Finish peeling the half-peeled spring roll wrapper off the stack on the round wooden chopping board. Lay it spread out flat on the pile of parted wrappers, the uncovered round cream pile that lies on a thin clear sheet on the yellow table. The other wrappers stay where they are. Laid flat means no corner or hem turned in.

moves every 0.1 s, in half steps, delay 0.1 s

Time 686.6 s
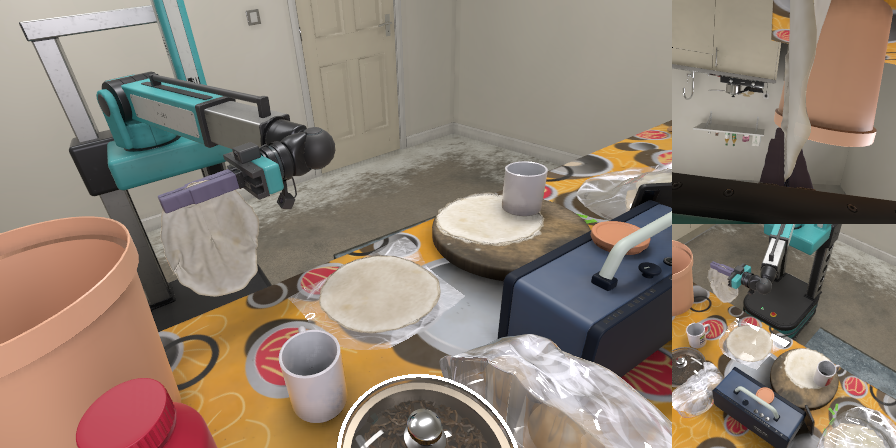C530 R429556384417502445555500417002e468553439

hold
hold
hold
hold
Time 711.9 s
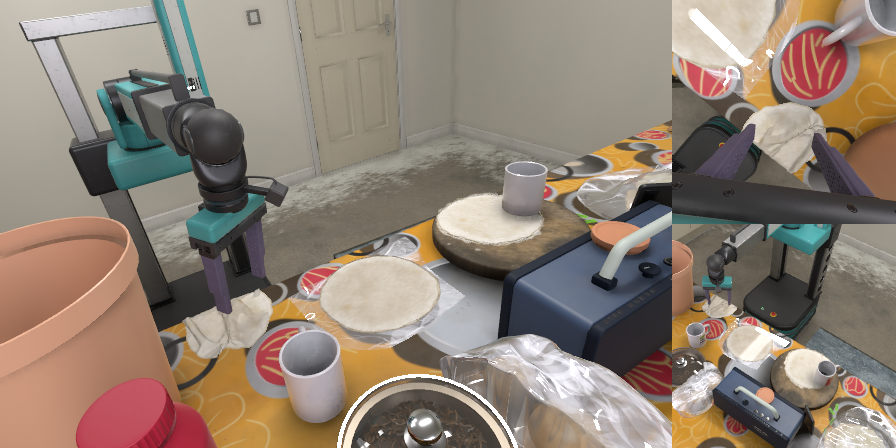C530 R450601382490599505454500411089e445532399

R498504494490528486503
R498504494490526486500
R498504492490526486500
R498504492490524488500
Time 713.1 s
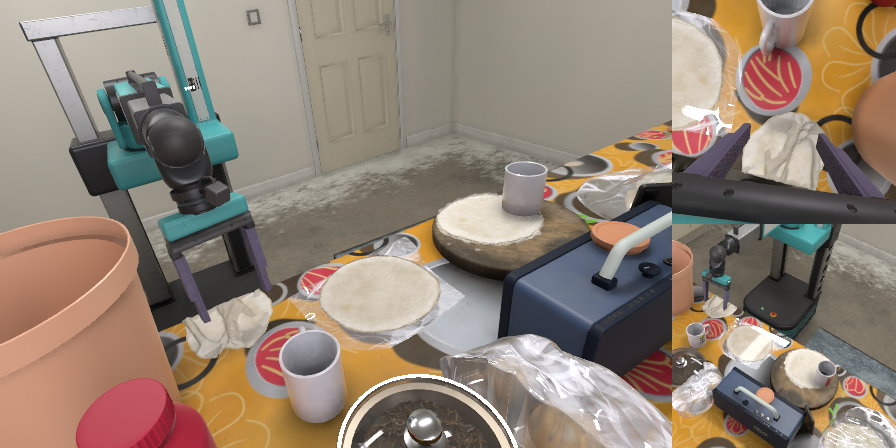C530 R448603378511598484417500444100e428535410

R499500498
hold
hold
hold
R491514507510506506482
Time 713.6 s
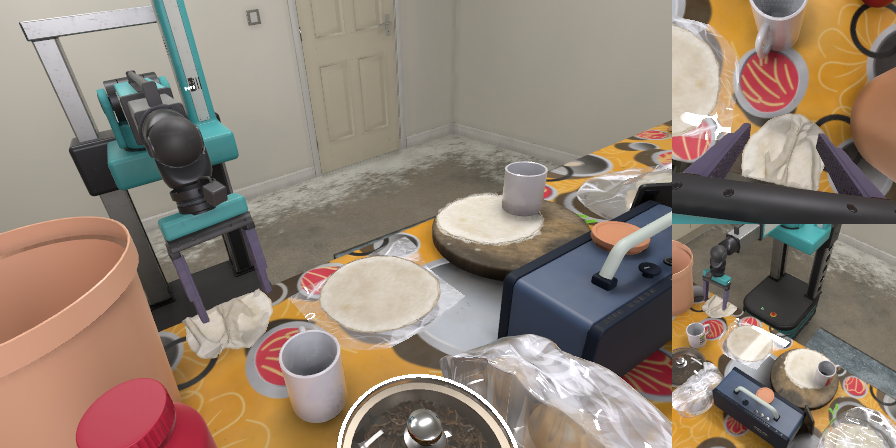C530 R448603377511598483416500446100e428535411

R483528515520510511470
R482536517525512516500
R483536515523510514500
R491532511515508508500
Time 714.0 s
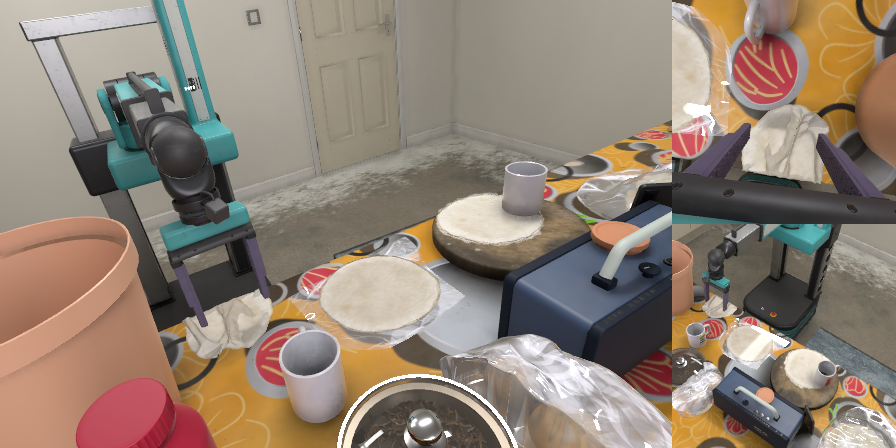C530 R446608380504600493413500451100e430538406

R497530505507504504491
R501528502
R500528500500498500506
R500526500
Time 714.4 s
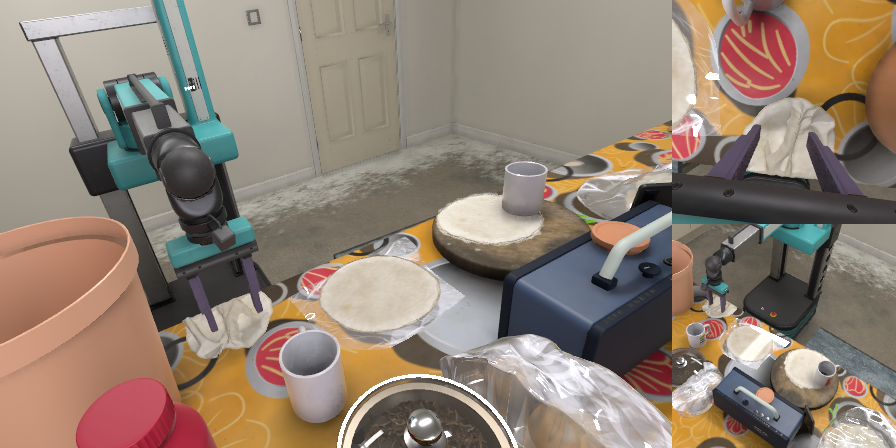C530 R444614381500600500411500454071e432544402

R500520500
R500510500
hold
R499500498
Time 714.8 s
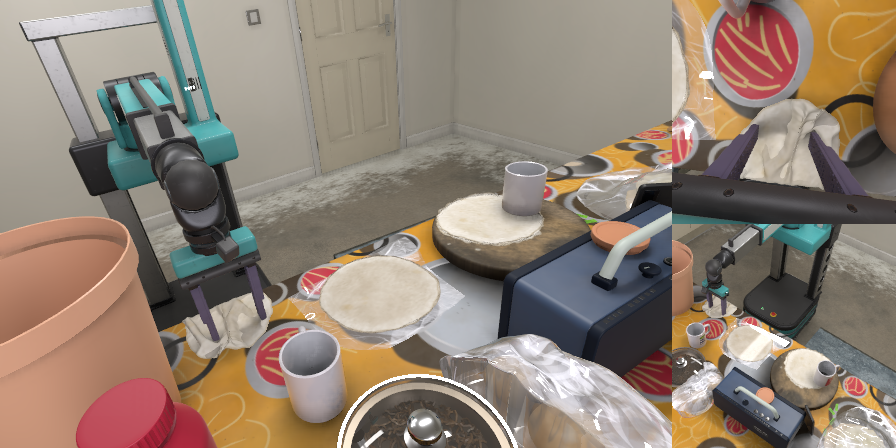C530 R444619381500600500412500453076e432547403

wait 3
R500502500
R500508500
R500514500
R500514500
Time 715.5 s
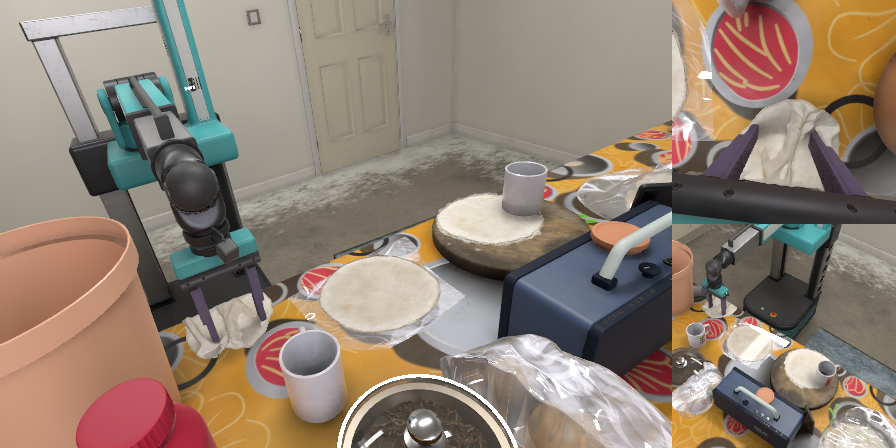C530 R444619381500600500412500453076e432548402

R500516500
R500520500
R500522500
hold
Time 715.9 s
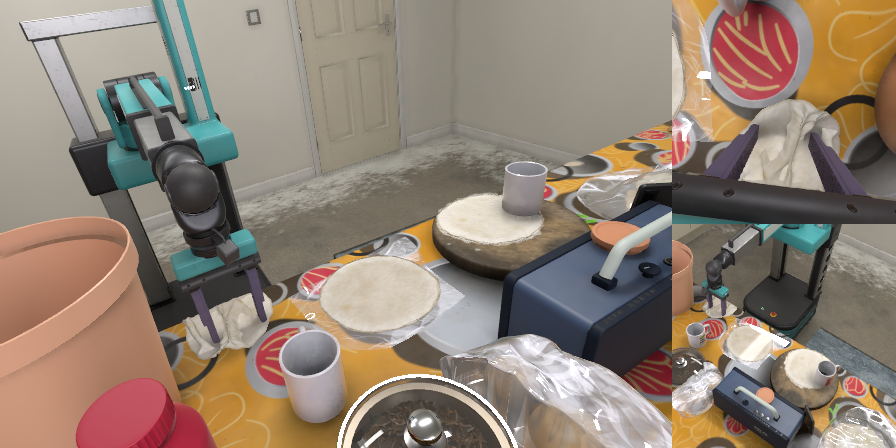C530 R444620381500600500412500453076e432549402

hold
R500524500
hold
R502526501500502500506
hold
R504528501501502502511
R507528502
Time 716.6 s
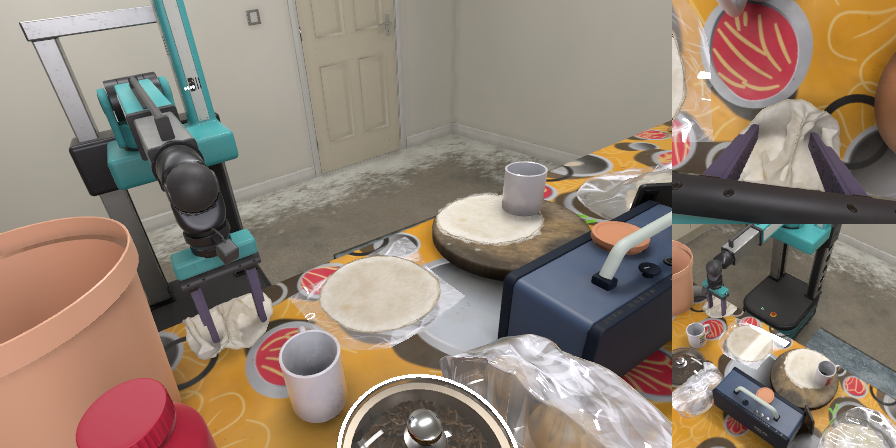C530 R444620381500600499411500454076e432549403

R507528502500502500517
R505528503
R507528502501500502507
hold
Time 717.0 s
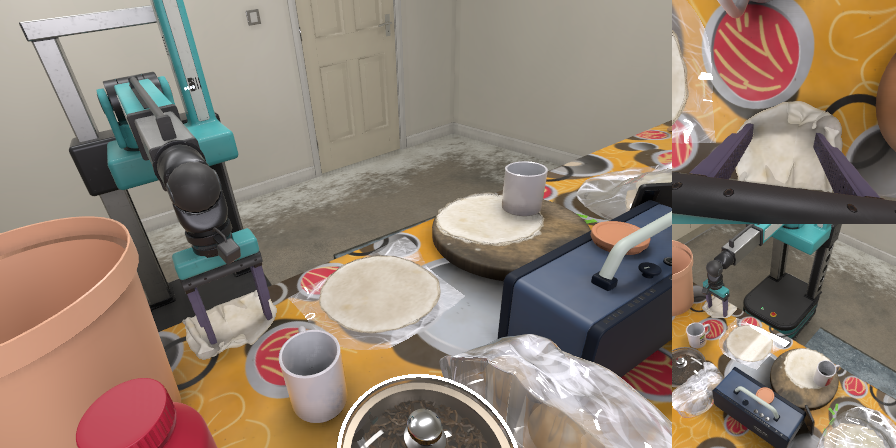C530 R445620381500600499411500455092e433549403

R507528502502502499506
hold
R507528502500502500507
R509528502
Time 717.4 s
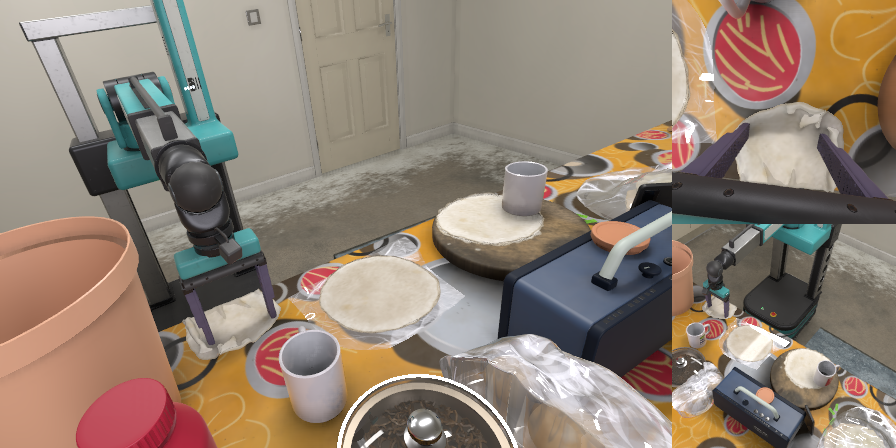C530 R446620381500600500411500455109e433549403

R506528500
hold
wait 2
R504504499
R506500500500500500500
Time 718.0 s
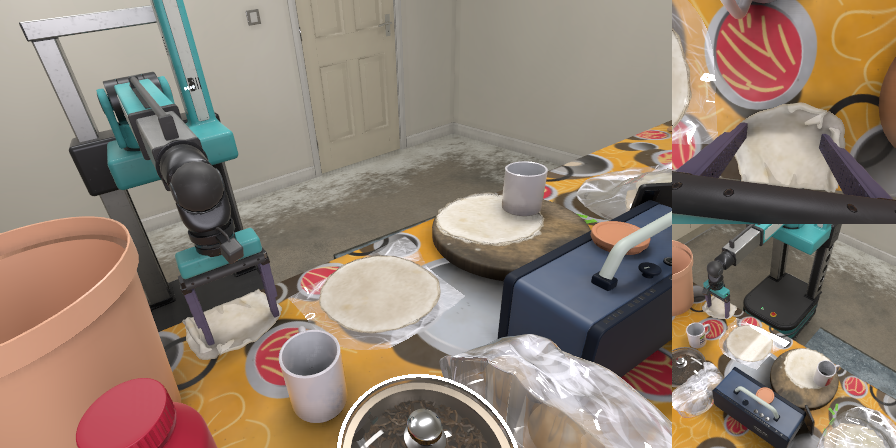C530 R446620382500600500411500455110e434549403

R506482498498498499500
R505462495493494496500
R506450490485490492500
R505448488480488489500
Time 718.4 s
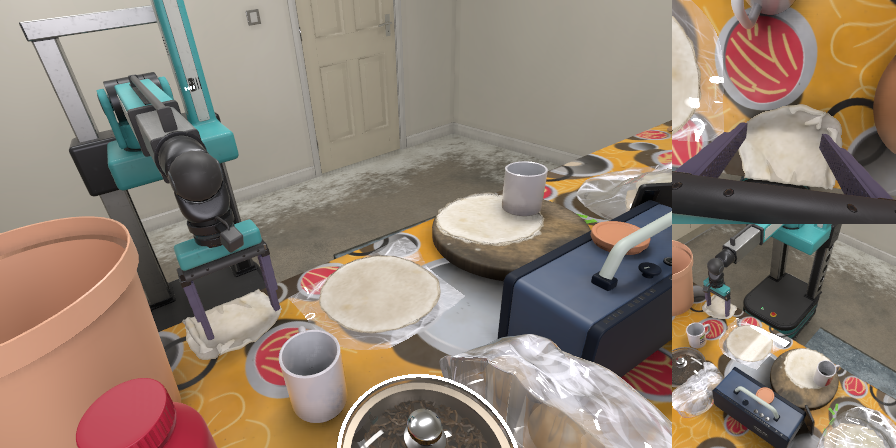C530 R447615381502600496412500453110e434545404

R505454488483488490500
R505464488488492493500
R504482493
R501494498498498499500
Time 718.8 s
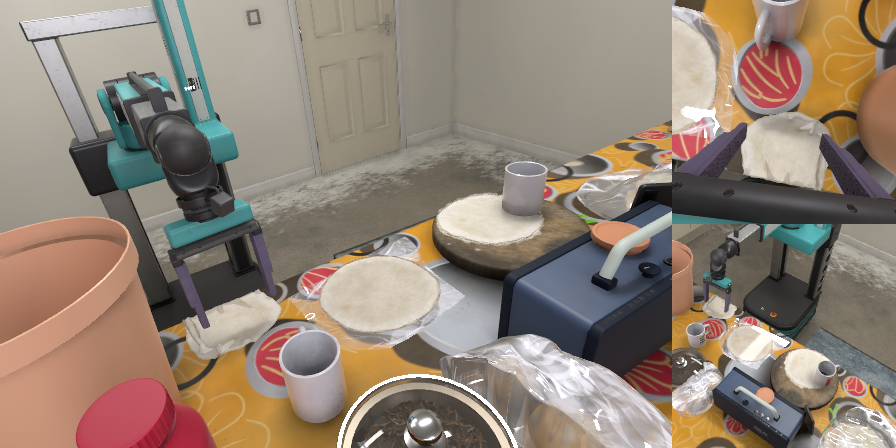C530 R448606378509599486416500447110e430538410

hold
hold
hold
R489504497499502498494
R477508492498506499477
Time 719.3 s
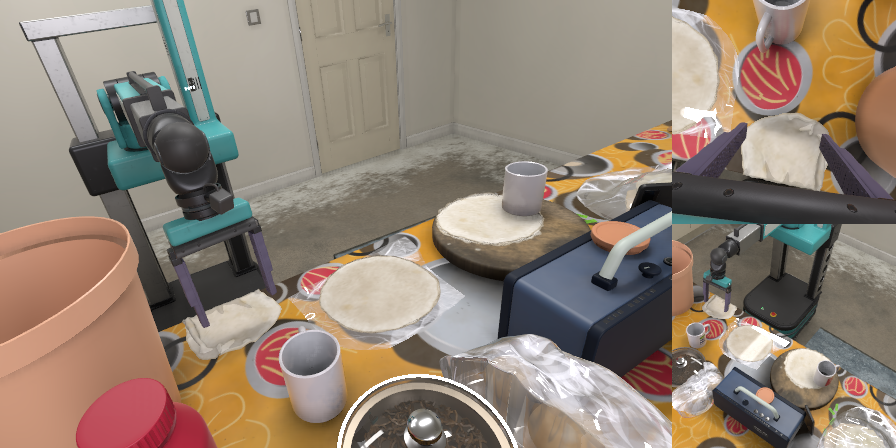C530 R448606378509599486416500446110e430537410

R464514489495510497500
R457518489495512497475
R460520490495510497500
R471522494495506497500
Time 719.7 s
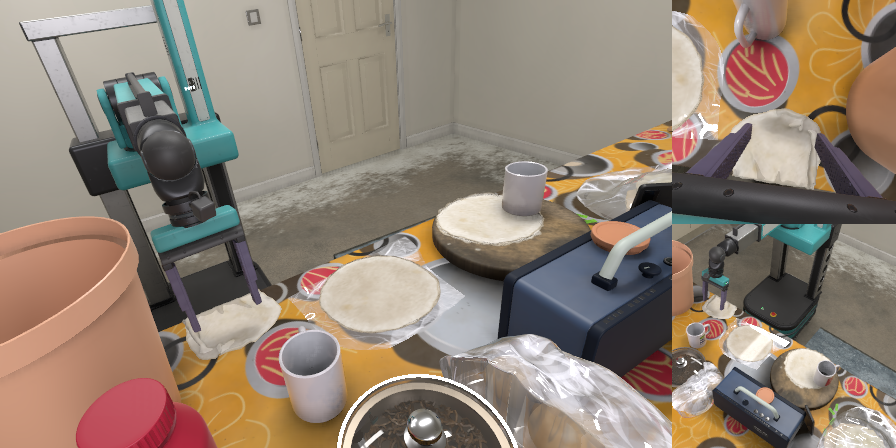C530 R442608376510598482413500451086e423540411

R484528496
R493534498500502500506
R499534498
R500530500
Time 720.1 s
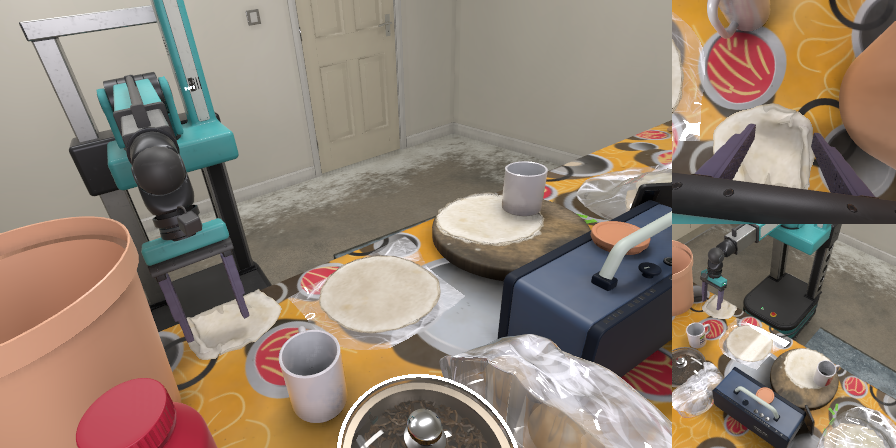C530 R438614376511597480411500454085e419545412

R500518500
hold
hold
hold
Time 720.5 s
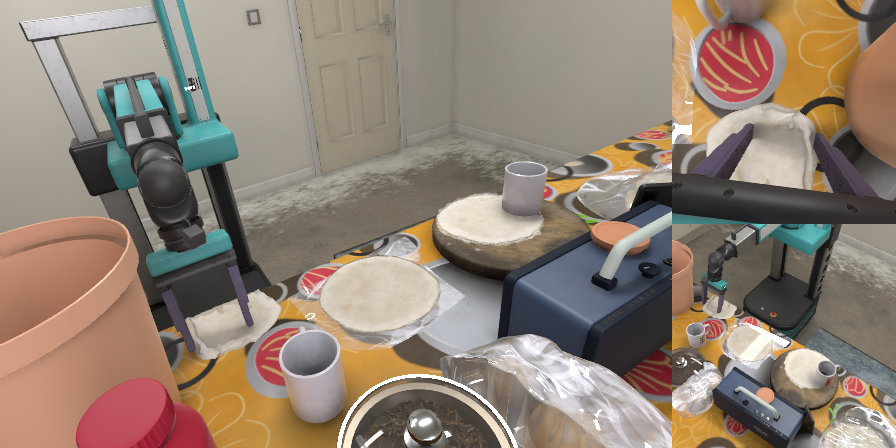C530 R438618375510597480411500454091e419548411

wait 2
R500504500
R500510500
R500514500
R500514500
R500518500
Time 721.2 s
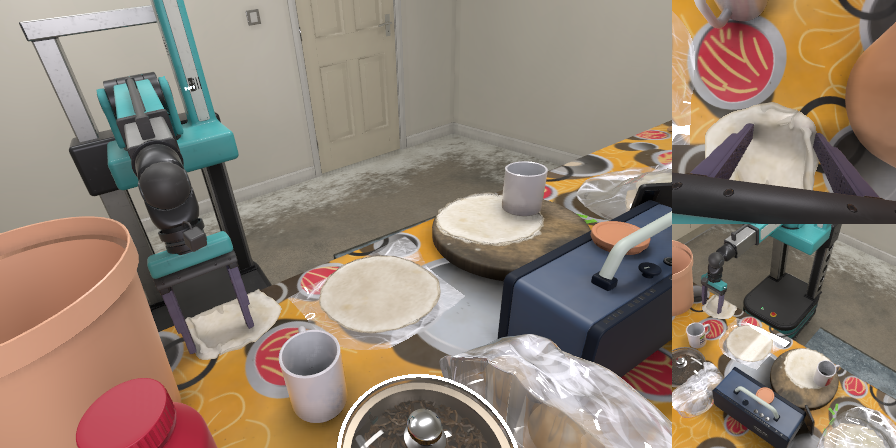C530 R438619375510597480411500454091e419549412

R500520500
R500522500
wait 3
R500524500
R500526500500500500505
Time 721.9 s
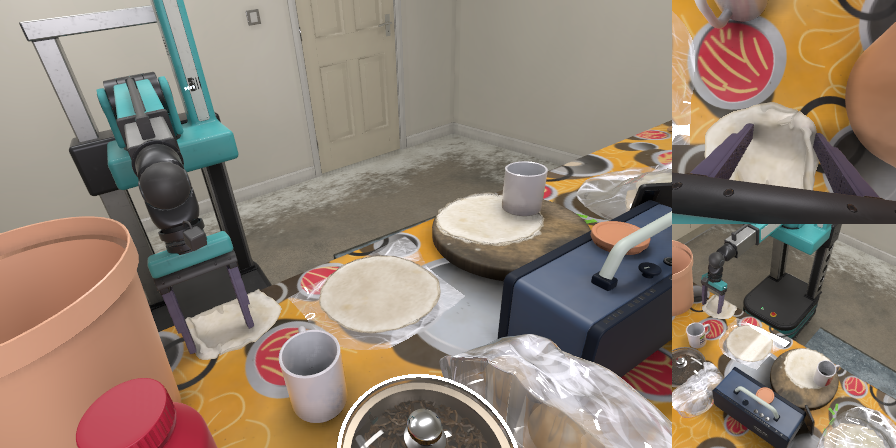C530 R438619375511597480411500454091e419549412

R498526501500502500500
R496526501502504501511
R494526502502504501500
R494526502502504501506
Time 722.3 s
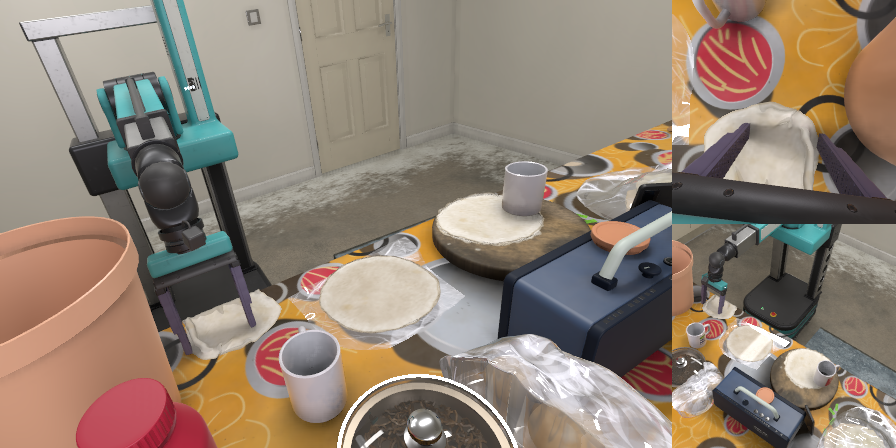C530 R437619376510597479411500455102e419550412

R494526502
R495526504502504501506
R493526504
R495526504502504501507
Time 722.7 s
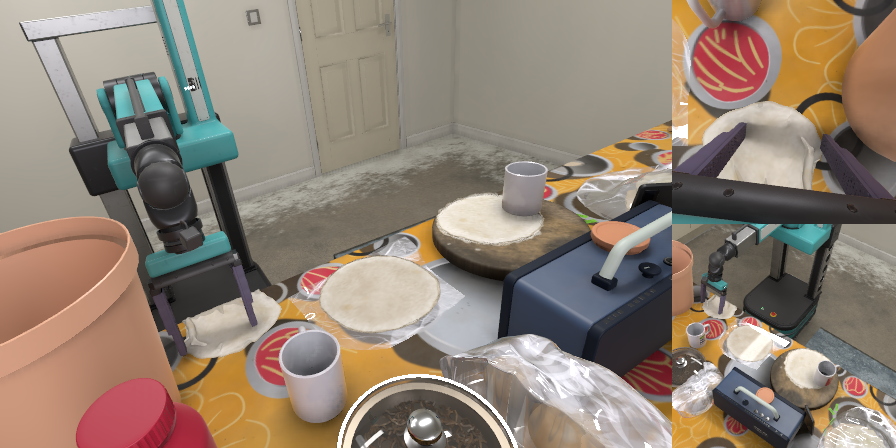C530 R436619376510597479410500457113e419550412

R493526504
R495526504502504501506
R493526504
R495524504
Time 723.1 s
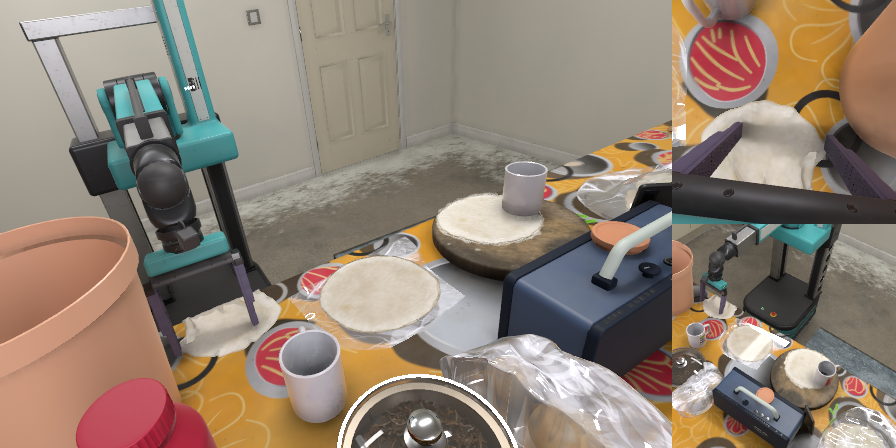C530 R436619376510597479409500459125e418550413

hold
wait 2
R500498500
R501490504
R510472506500498500497
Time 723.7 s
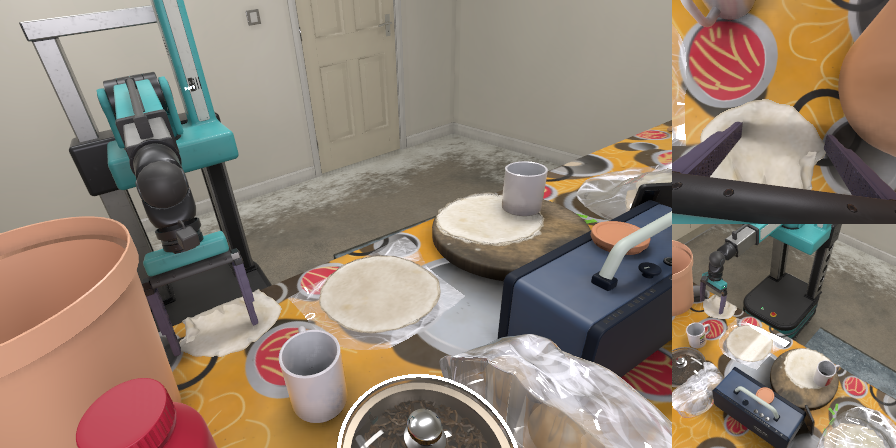C530 R435619376509597479409500459125e418549413

R517456510500496500489
R528450511502492501500
R535456513504488501485
R537464513504488501500
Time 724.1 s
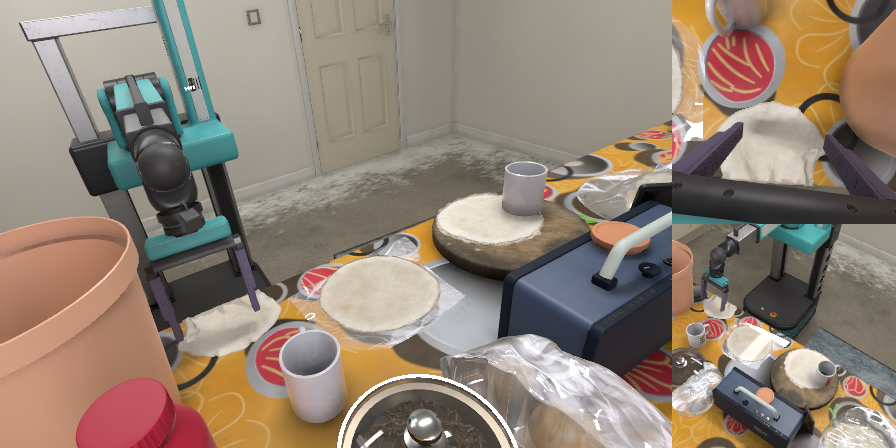C530 R439611378509598480410500457114e421542414

R532474512502492501500
R519486507
R507494502500498500500
hold
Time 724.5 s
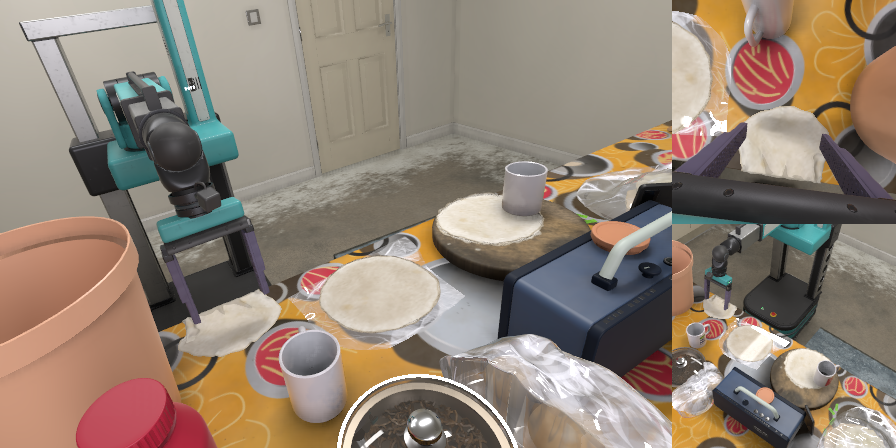C530 R445606380509598483413500451110e426537414

hold
R487506497499502498493
R472510495498502499473
R455516494495502497500
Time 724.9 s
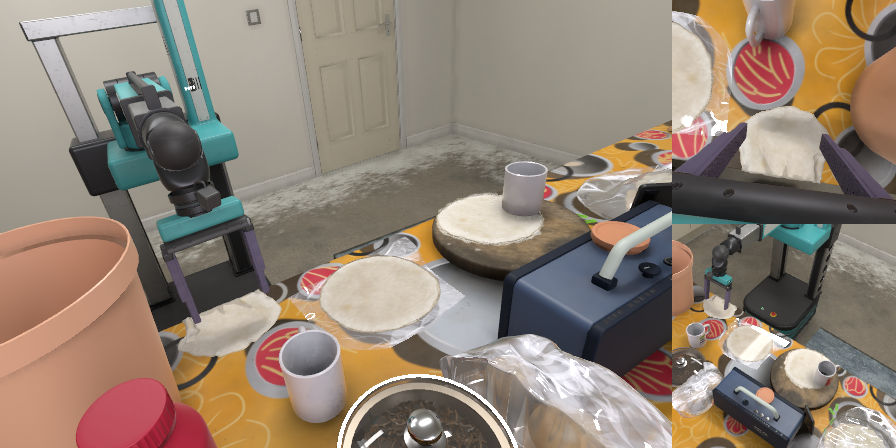C530 R444606380510598483413500451110e425537414

R448518492495504497471
R452522493495504497500
R463524494
R481528497
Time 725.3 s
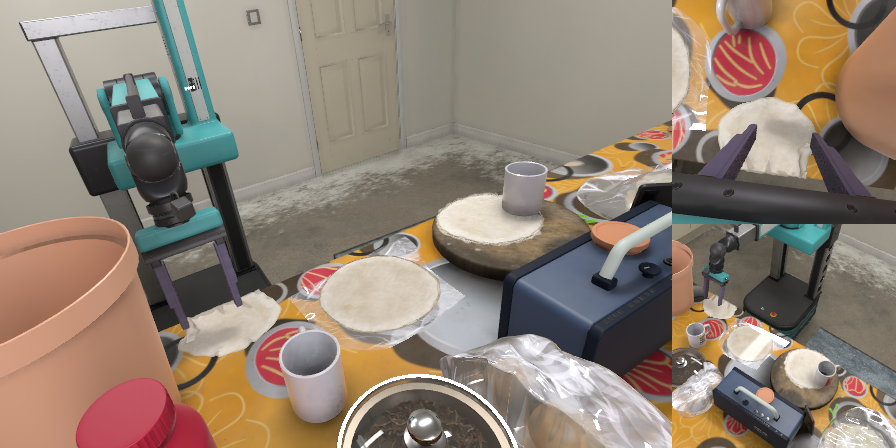C530 R435609378512597479412501453081e416541416

R493532498500500500506
R500536500
R500532500
R500518500
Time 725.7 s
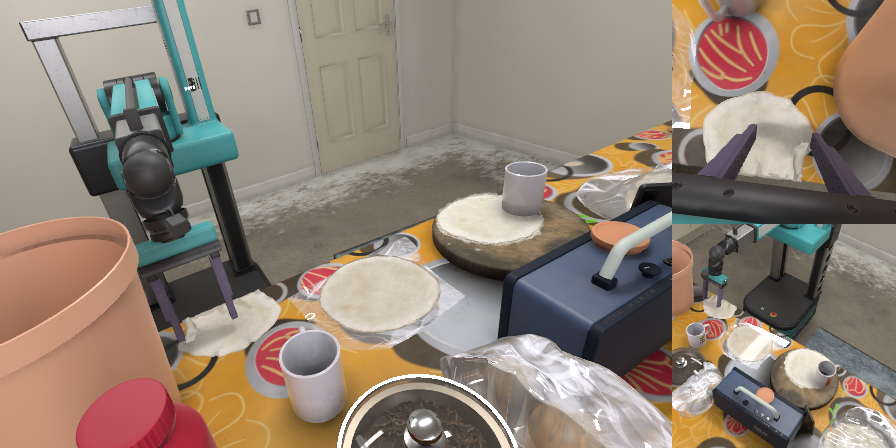C530 R432616378512597479412501453081e413547416

hold
hold
hold
hold
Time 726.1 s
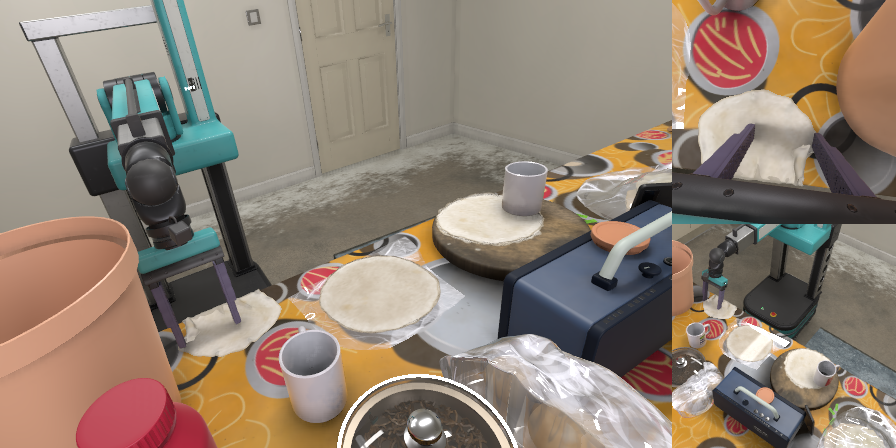C530 R432618378512597479412501453087e413549416

hold
R500504500
R500510500
R500514500
R500514500
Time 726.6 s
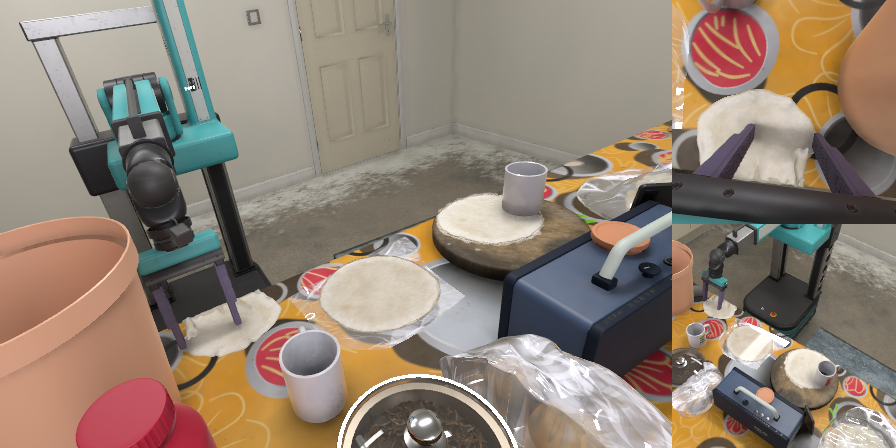C530 R432619378512597479412500453087e413549416

R500518500
R500520500
R500522500
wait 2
R500524500
hold
R498524501502502501505
hold
R496524499502502499510
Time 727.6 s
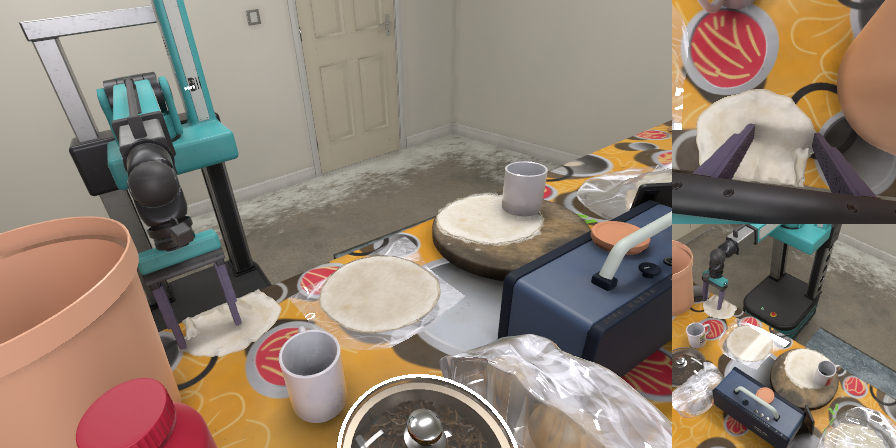C530 R432619378511597478411500454087e414550416

hold
R494524500502504501516
R496524501
R496524501502502501506
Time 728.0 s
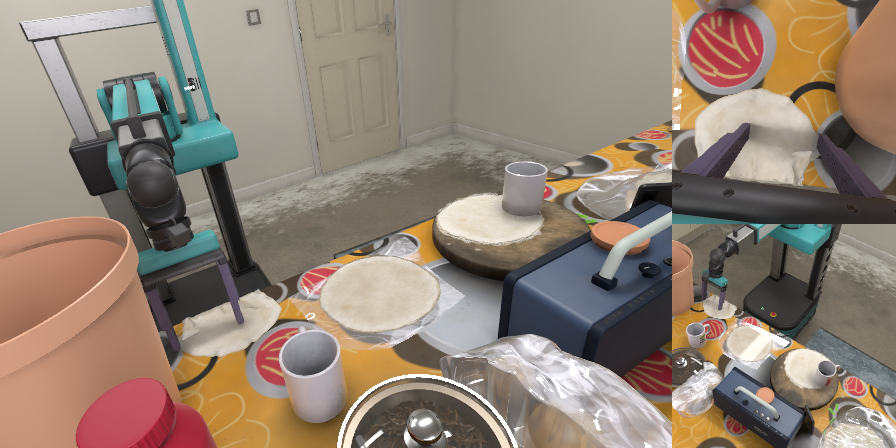C530 R431619378511597478411500455102e413550416

R494524500
R494524500502504499507
R492524500
R494524502502504501507
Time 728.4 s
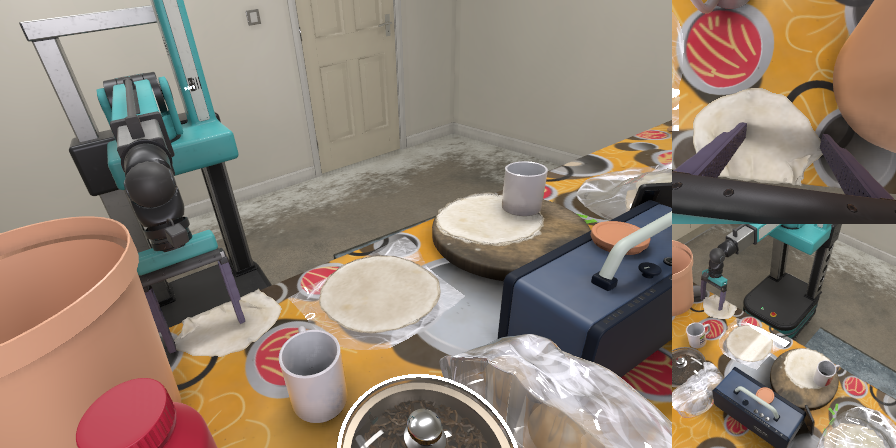C530 R431619378511597478410500456112e413550416

R492524502
R495524504502502501507
R494524502
hold
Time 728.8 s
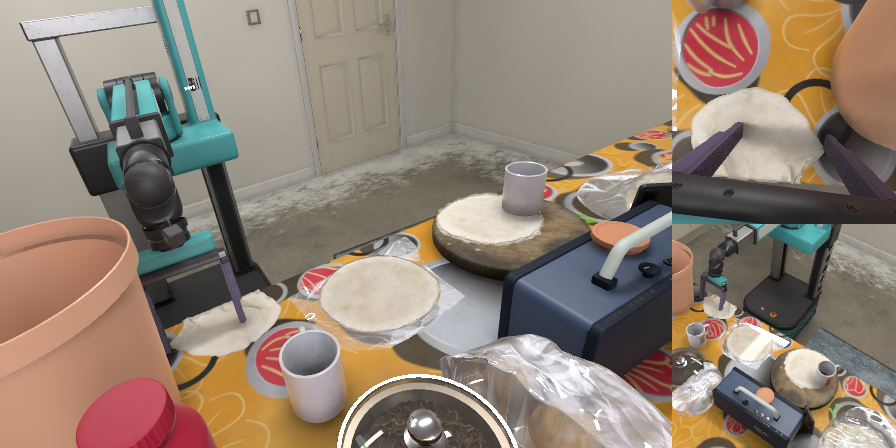C530 R430619378511597477410501457122e412550416

R497522503
R497522503502502501500
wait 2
R500496500
R503488503
R514472504502498501500
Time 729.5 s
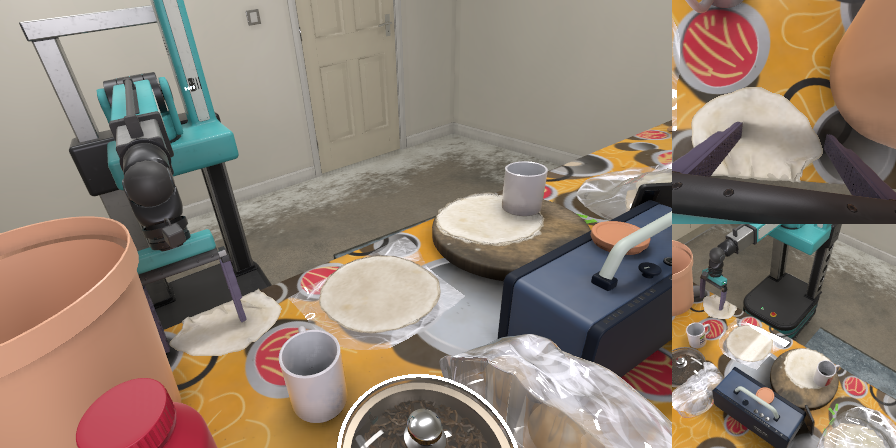C530 R430618378511597478409500458124e412549416

R524456510502496501495
R534452511503494503500
R541456513505492503494
R542466515505490503500
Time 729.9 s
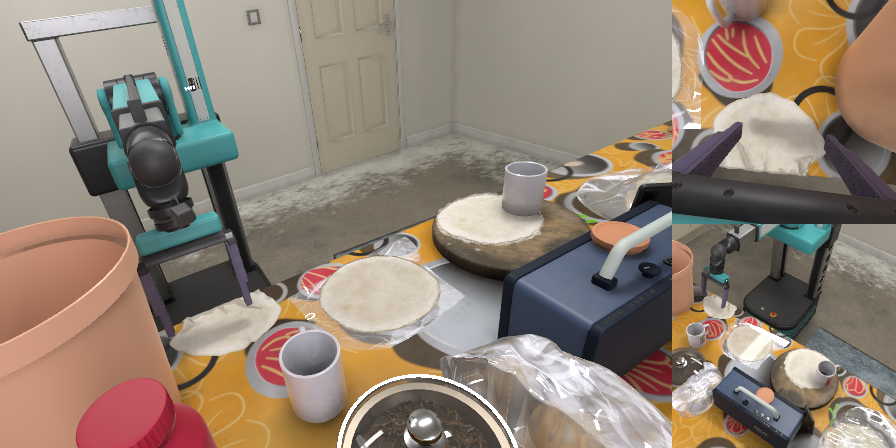C530 R435610380510598480411500455124e416542416

R535476513
R521488507502496501500
R509496502
hold
